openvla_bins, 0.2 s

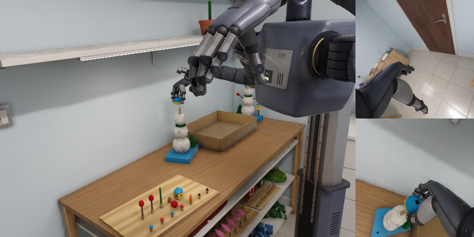R 3 -101 1628, -8 98 19, -66 -20 72, 51, tips 15 12 124, 21 79 125, 4 79 125, -12 73 122, -28 74 109. L 83 -59 468, 5 95 30, 95 -14 29, 96, tips 15 12 123, 21 -106 124, 4 -106 125, -13 -107 122, -28 -104 102. Camera 1489, -5 -95 -30

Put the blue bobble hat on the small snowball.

129 131 120 128 130 129 95 128 128 128 128 128 128 128 128 128 128 128 128 128 128 128 128 128 128 128 128 128 255 128 128 128 128 128 128 128 128 128 128 128 128 128 128 128
